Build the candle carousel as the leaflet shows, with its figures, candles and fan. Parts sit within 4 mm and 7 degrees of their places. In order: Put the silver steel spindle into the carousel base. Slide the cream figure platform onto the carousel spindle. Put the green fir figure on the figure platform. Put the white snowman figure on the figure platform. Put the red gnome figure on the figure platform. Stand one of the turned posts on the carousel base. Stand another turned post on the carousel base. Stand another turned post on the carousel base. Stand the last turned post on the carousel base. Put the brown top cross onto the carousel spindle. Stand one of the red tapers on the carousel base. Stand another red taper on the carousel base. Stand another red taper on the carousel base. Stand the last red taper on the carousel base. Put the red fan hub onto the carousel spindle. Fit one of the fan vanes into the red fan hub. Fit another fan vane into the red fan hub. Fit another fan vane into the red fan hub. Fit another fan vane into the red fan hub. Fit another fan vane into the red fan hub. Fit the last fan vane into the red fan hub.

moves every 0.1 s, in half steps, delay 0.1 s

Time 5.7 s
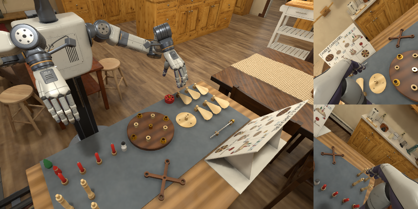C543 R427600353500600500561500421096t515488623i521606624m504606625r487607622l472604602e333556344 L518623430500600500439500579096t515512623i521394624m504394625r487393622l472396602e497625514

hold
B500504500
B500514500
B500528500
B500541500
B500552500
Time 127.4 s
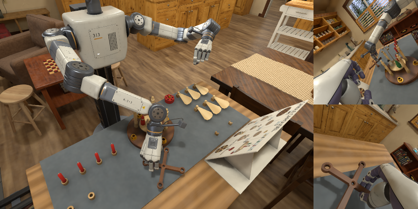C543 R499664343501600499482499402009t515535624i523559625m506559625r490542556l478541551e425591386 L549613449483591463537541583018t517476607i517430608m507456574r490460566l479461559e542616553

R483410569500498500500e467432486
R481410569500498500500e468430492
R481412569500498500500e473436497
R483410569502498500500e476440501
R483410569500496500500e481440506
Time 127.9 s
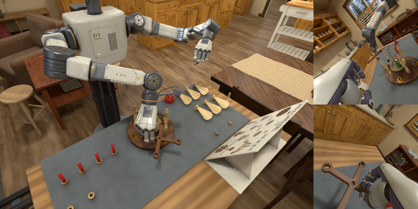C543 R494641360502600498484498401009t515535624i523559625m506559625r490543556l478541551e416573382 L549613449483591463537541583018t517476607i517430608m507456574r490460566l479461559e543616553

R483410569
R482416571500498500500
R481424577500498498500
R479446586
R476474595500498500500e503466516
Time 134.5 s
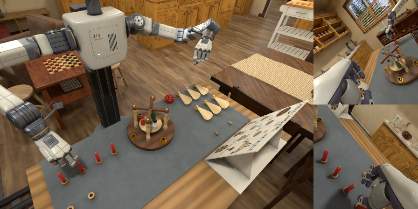C543 R414654336500600500586500449026t515526624i524568625m507567625r490540566l478539560e326584389 L549613449483591463537541583018t517476607i517430608m507456574r490460566l479461559e543617553

R455514458500476500500
R475508479500486500500
hold
hold
hold
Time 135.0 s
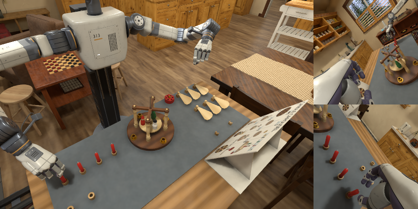C543 R406656328500600500593500462026t515526624i524568625m507567625r490540566l478539560e326586389 L549613449483591463537541583018t517476607i517430608m507456574r490460566l479461559e543617553

R502500500
R500502500
R500514500
R500528500
R502538500
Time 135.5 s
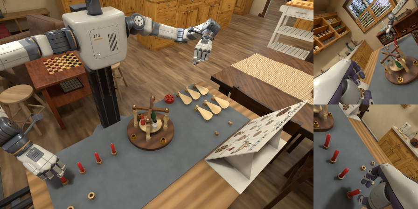C543 R406658328500600500593500462026t515526624i524568625m507567625r490540566l478539560e326587389 L549613449483591463537541583018t517476607i517430608m507456574r490460566l479461559e543617552

R502542500
R502540498498500500500
R500536498
R500522500
hold
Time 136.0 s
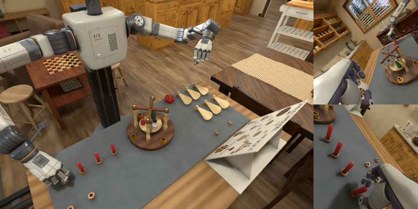C543 R406668328500600499593500462026t515526624i524568625m507567625r490540566l478539560e328588387 L549613449483591463537541583018t517476607i517430608m507456574r490460566l479461559e543617552

R500500500
Rt500505500i500495500m500496500
hold
Rt500505500i500495500m500496500
Rt500504500i500495500m500496500
Rt500504500i500495500m500496500
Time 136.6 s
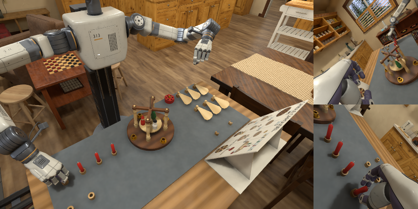C543 R406668328500600499593500462017t515531624i524563625m507563625r490540566l478539560e329589387 L549613449483591463537541583018t517476607i517430608m507456574r490460566l479461559e543617552

Rt500504500i500495500m500495500
Rt500504500i500494500m500495500
Rt500499500i500499500m500495501
Rm500495500
Rt500500499m500495500
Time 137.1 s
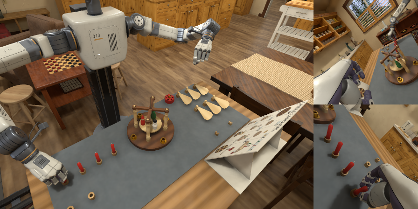C543 R406668328500600499593500462009t515534625i524558626m507556625r490540566l478539560e329589387 L549613449483591463537541583018t517476607i517430608m507456574r490460566l479461559e543617552

Rt500506499i499496499m500499499
Rt500510498i499494499m499499499r500500498l501501498
R500498500t500508498i500496499m499500499r500500497
R500488500i500496499l501500497
R500476500i499495498m500498499r500500497l500500497
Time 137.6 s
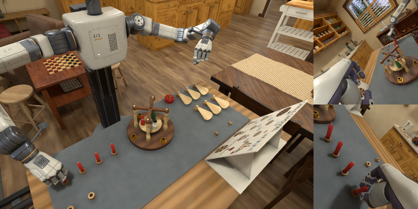C543 R406668328500600499593500462006t515535625i524557626m506554625r490540565l479539558e329589387 L549613449483591463537541583018t517476607i517430608m507456574r490460566l479461559e543617552

R500468500t501506498r500500497
R500470500r500500497l500501498
R500480500r500501498l500501498
hold
hold
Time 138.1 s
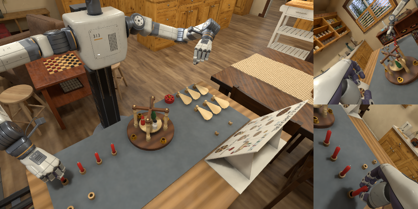C543 R406662328500600499593500462006t514535624i524557626m506554625r490540561l479540555e327588388 L549613449483591463537541583018t517476607i517430608m507456574r490460566l479461559e543617552

Rr500501499
hold
R507496513500498500500
R517490535500494500500
R529480561500488500500e488492511
R539472582502482500500e484490511
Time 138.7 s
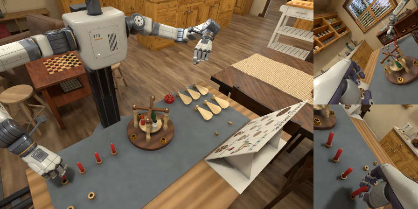C543 R408661331500600499593500464006t514535624i524557626m506554625r490541559l479540554e326588389 L549613449483591463537541584018t517476607i517430608m507456574r490460566l479461559e543617552

R546466597502480498500e488496511
R547466601502480498500e488498511
R547466599500480500500t502507498i499494498r499501499l500501499
R547466599500478500500t502508498i498493498m500498499r499501498
R547468601502478500500t502506499i499494498m500499499
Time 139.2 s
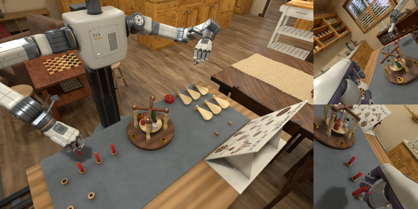C543 R419652355501600499598499480006t515535624i524557626m506554625r490542559l478541554e323586392 L549613449483591463537541583018t517476607i517430608m507456574r490460566l479461559e543616553

R547466601502480498500
R547466599502480498500i499494498
R547466599502480498500r500500501e527482482
R549470600502478500500e538474474
R553472599502478500500e551468469
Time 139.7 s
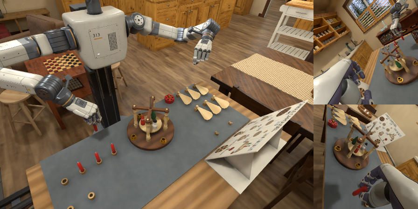C543 R432644381502600500600498499006t515535625i524557626m506554625r490542558l478541553e326584389 L549613449483591463537541584018t517476607i517430608m507456574r490460566l479461559e543616553

R560480594502478500500
R571494586502478498500
R583510575502478498500
R590526561502478498500
R594536552502480498500e629492463
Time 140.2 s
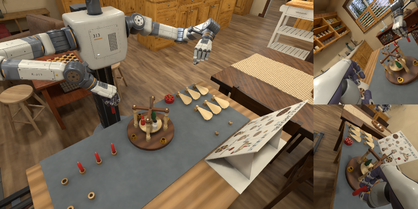C543 R449640405502600501598498519006t515535625i524557626m506554625r490542559l478541553e346576379 L549613449484591463537541584018t517476607i517430608m507456574r490460566l479461559e543617553

R596540548502480498500t502508498i498493498m500499500r500500499e631502473
R590540543502482498500t502509498e621510483
R579538535500484498500t502509497r500501498l500500499
R558538523500488498500i498492497m500498499
R531540512r500501498l500500499
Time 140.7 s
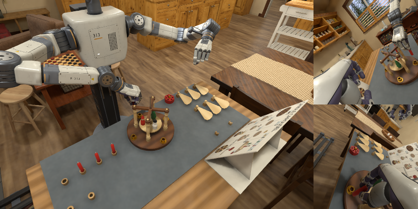C543 R472650417503600502593497536005t515535625i524557626m506554625r490542558l478541553e378577372 L549614449483591463537541584018t517476607i517430608m507456574r490460566l479461559e543616553

R509536504
Rt501506499i499494498m500499500
R500504498r500499501
R502498498500498500500l501500501
R502500500t502507498r500499502
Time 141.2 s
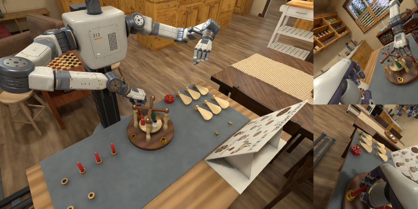C543 R476657419503600503592496538006t515535625i524557626m506554625r490543556l478541551e384581372 L549613449483591463537541583018t517476607i517430608m507456574r490460566l479461559e543616553

hold
hold
R500502502498500502500
R502506502499500506500
R504514501
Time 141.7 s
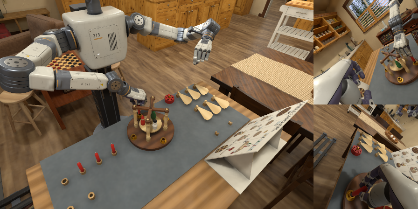C543 R477657419502600502592497539006t515535625i524557626m506554625r490542558l478541552e385581372 L549613449483591463537541583018t517476607i517430608m507456574r490460566l479461559e543616553

R502520502
R500526500
R498524498
R500516498
R500506500
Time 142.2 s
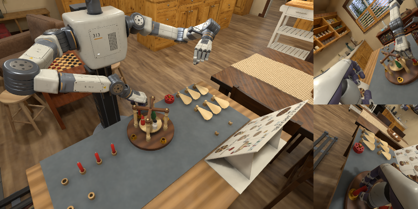C543 R477662419500600502592499539006t515535625i524557626m506554625r490542558l478541552e387584372 L549613449483591463537541583018t517476607i517430608m507456574r490460566l479461559e543616553

hold
Rt502508498
Rt502507498
Rt501503499i499497499m500500499
Rt500499500i500499500m500499500
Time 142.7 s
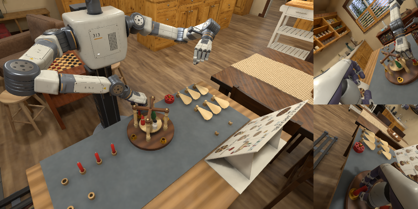C543 R477663419500600502592499539006t515535625i524557626m506554625r490542558l478541552e387584372 L549613449483591463537541583018t517476607i517430608m507456574r490460566l479461559e543616553

Rt500498500i500502500m500502500
Rt500496500i500504500m500505501
Rt500490500i500511500m500514500r500500502l500499502
Rt500492500i499511499r500498503
Rt500496500i499507500r500497504l501498503
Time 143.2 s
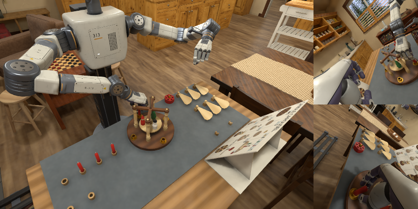C543 R477663419500600502592499539021t515527625i524564626m506563625r490542559l478541554e387584372 L549613449483591463537541583018t517476607i517430608m507456574r490460566l479461559e543616553

Ri499502499r500498504l501498503
Ri500499500r500500502l501499503
Rt500501500r500500502l500500502
R500484500r500500502l500500502e498484500
R500460500r500500502e496468503
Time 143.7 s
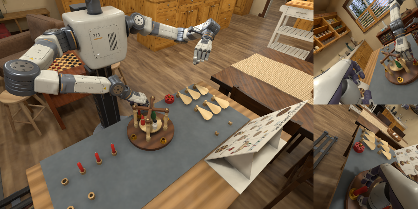C543 R477663419500600502592499539027t515526625i524567625m506568625r490539564l479539558e387584372 L549613449483591463537541583018t517476607i517430608m507456574r490460566l479461559e543616553

R495436495498502500500l500500502
R485426489r500501501
R466428474498502500500
R445444458498504500500
R428456445496508499500e395484507
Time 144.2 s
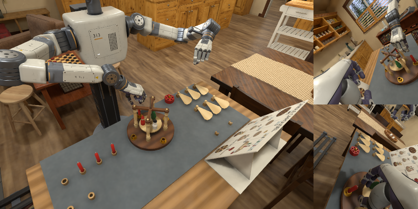C543 R472646415500600501593499538027t515526625i524567626m506568625r490540566l478539560e380575373 L549613449483591463537541583018t517476607i517430608m507456574r490460566l479461559e543616553

R416462438496508499500e385490515
R413464436496508499500
R415466434496508501500
R420476427496508501500
R426490417494508501500
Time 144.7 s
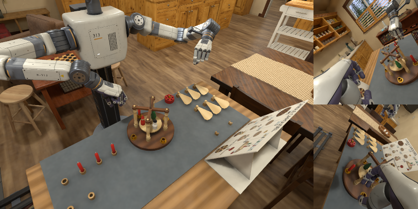C543 R450636398501600497595500531027t515526625i524567626m506568625r490540566l478539560e350575377 L549613449483591463537541583018t517476607i517430608m507456574r490460566l479461559e543616553

R435508409494508499500e427520533
R444524405496508499500
R453534401496508499500
R460542402494508501500
R462544402494508501500
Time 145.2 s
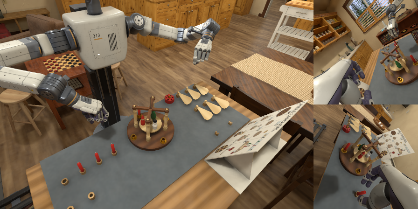C543 R435641374502600492597500524027t515526625i524567626m506568625r490540566l478539560e332581385 L549613449483591463537541583018t517476607i517430608m507456574r490460566l479461559e543617553

R462544402494508499500
R460542402494508499500
R460544402494508499500e504506497
R464540412496508499500
R471532428496506501500
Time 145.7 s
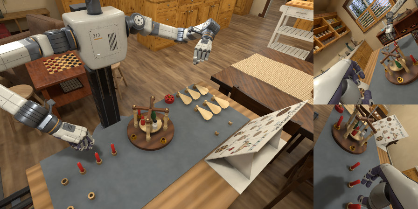C543 R424653348502599488599500516027t515526625i524567626m506568625r490540566l478539560e331585386 L549613449483591463537541583018t517476607i517430608m507456574r490460566l479461559e543616553

R482520453496504501500
R491508477
R497502496
hold
hold
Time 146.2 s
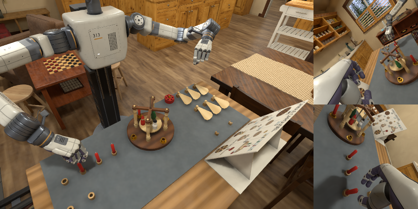C543 R421656340502599486599500514027t515526625i524567626m506568625r490540566l478539560e332586385 L549613449483591463537541583018t517476607i517430608m507456574r490460566l479461559e543616553

R502514500
R502530500
R502540500
R500540500
R500540500
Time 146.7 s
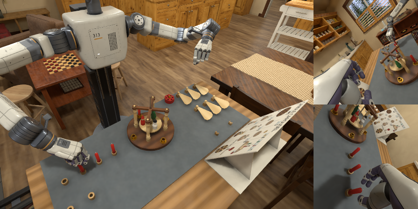C543 R421662340501599486599501514027t515526625i524567626m506568625r490540566l478539560e333588384 L549613449483591463537541584018t517476607i517430608m507456574r490460566l479461559e543616553

R500536500
R502522500
hold
hold
Rt500506500i500495500m500495500
hold
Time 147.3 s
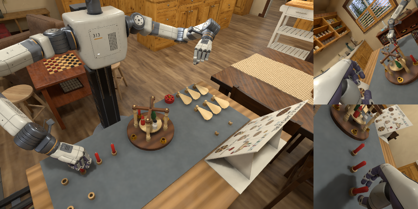C543 R421668340501599486599501514027t515526625i524567626m506568625r490540566l478539560e335590383 L549613449483591463537541583018t517476607i517430608m507456574r490460566l479461559e543616553

Rt500506500i500494500m500495500
Rt500505500i500494500m500495500
Rt500505500i500494500m500495500
Rt500505500i500494500m500495500
Rt500501499i500499499m500495500
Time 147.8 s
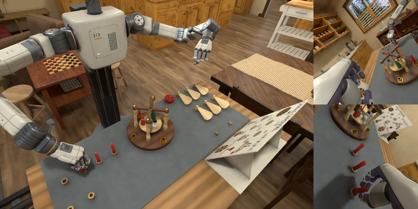C543 R421668340502599486599500514011t515534625i524559626m506560625r490540566l478539560e335590383 L549613449483591463537541583018t517476607i517430608m507456574r490460566l479461559e543616553

Rm500495500
Rm500495500
Rm500499500
Rt501506499i499497500m500499499r500500499l500500499
Rt501509498i499496499m500499498r500500497l501500497
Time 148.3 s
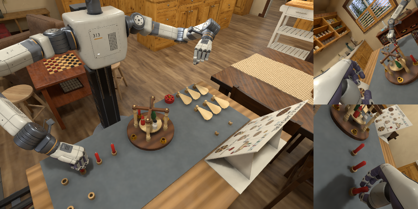C543 R421668340502599486599500514008t515534624i524559625m506554626r490540566l478539560e335590383 L549613449483591463537541583018t517476607i517430608m507456574r490460566l479461559e543616553

R500498500t500507498
R500488500m500498499r500500497
R500476500r500500497l500500497
R500468500
R500468502r500501497l500501498e495486503 Le500500500
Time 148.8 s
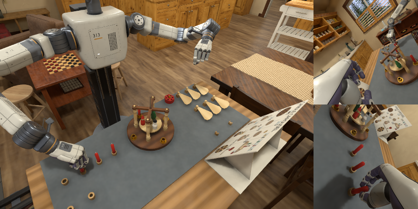C543 R421666340501599486599501514006t515535624i524558625m506555625r490540562l479539556e334589384 L549613449483591463537541583018t517476607i517430608m507456574r490460566l479461559e543616553

R500480502
R500494500
Rr500501499l500501499
hold
hold
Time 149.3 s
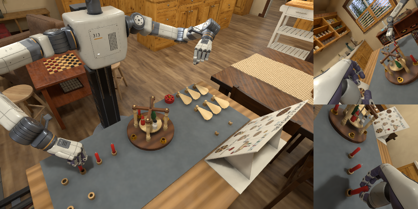C543 R421662340501599486599501514006t515536624i524558625m506555625r490541559l479540554e334588384 L549613449483591463537541583018t517476607i517430608m507456574r490460566l479461559e543616553

R507474507
R517446513
R524418520
R528404525
R532394526502500498500e500472502
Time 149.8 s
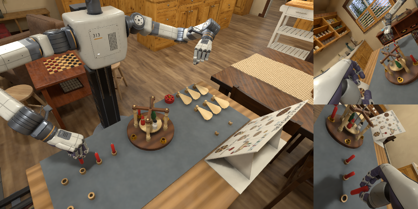C543 R425649343502599486599500514006t515536624i524558625m506555625r490542559l478541553e333585385 L549613449483591463537541583018t517476607i517430608m507456574r490460566l479461559e543616553

R532392526e508468498
R531392524e510466498
R532394526e517466494
R532394526e519466494
R535396530e523464493
